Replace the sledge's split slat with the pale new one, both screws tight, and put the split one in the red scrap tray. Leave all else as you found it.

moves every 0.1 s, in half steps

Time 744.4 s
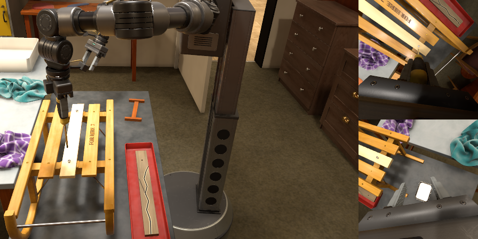C533 R403682628461582458427500568062e438600715 L422655483500600500554500416029e479570472

hold
L502506499500496500500
L503512501500494500500
L501518502500492500500
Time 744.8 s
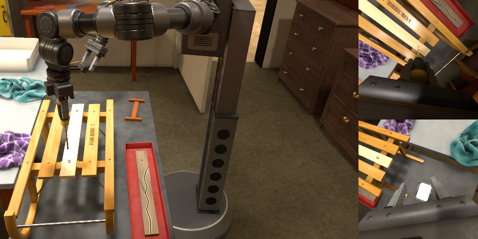C533 R403682628461582458427500568062e438600715 L422657483500600500557500418029e479571472

L499518503501490502500
L501518502501490502500
L503512501500492500500
L502506499
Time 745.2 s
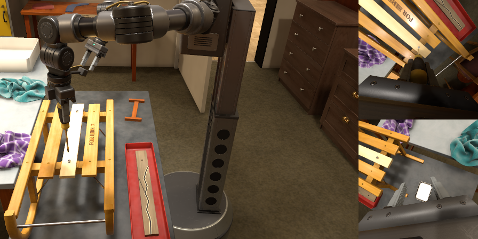C533 R403682628461582458427500568062e438600715 L422660483500600500562500421029e479573471

hold
hold
hold
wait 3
L502514499500488500500
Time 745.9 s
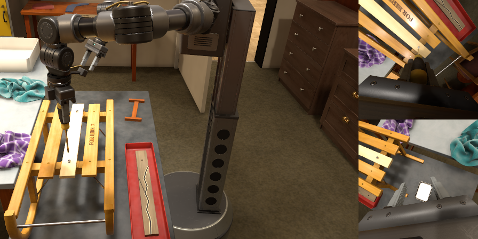C533 R403682628461582458427500568062e438600715 L422660483500600500562500421029e479573472

L501528497498476501500
L501532497498480501500
L500526500
L500520500
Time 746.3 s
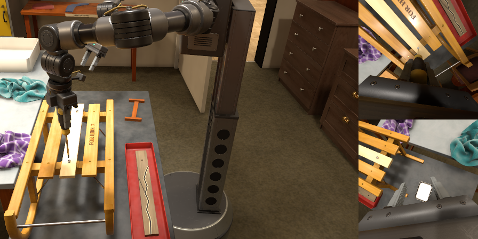C533 R403682628461582458427500568062e438600715 L422666482500600499571500429029e478576472

L501514502500502500500
L501510502500512500500
L500506500500526500500
L500504500500552500500
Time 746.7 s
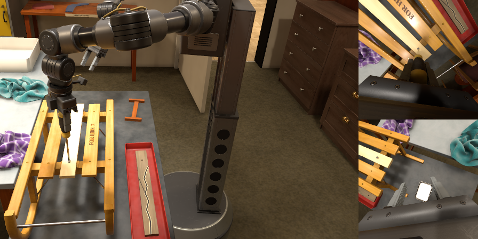C533 R403682628461582458427500568062e438600715 L422669482500600499564500423029e478578472

L500504500500576500500e497488503
L500502500500598500500
L500502500500612500500
L500504500500620500500
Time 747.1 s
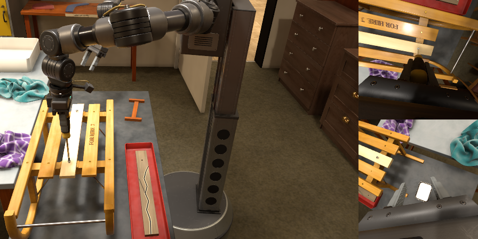C533 R403682628461582458427500568062e438600715 L422669483500600500504500400029e477575472

L500504500500620500500
L500506500498618501500
L500506500498610501500e501512497
L500504500500572500500
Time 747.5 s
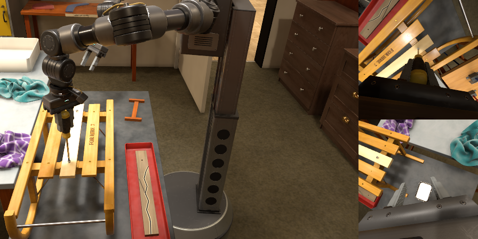C533 R403682628461582458427500568062e438600715 L422669483500600500428500430029e477575472

L499504498500528500500
hold
hold
L499504498500542500500
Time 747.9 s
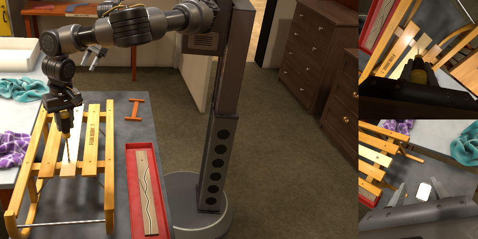C533 R403682628461582458427500568062e439600715 L422669483500600500420500440029e477576472

L499504498500586500500
L500504500500608500500
L500504500498610501500
L500504500498610501500e502506499
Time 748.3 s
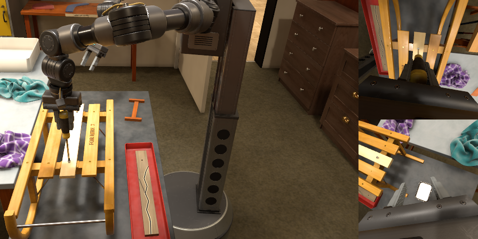C533 R403682628461582458427500568062e438600715 L422669483500600500400500505029e477574473

L499504498500610500500
L499504498500612500500
L499504498501610502500e505504496
L499504498501612502500
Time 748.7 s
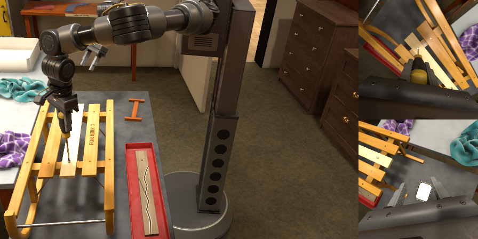C533 R403682628461582458427500568062e438600715 L422669483500600500434501575029e477575473

L499504498501610502500
L499506498500612500500e500502500
L498504501500610500500
L497504499501610502500
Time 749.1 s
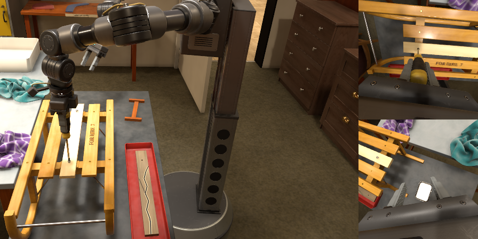C533 R403682628461582458427500568062e438600715 L422670483501600500507500600029e476575473

L499504498501610502500e505506496
L499504498501610502500
L499504498501604502500
L498504501501566502500
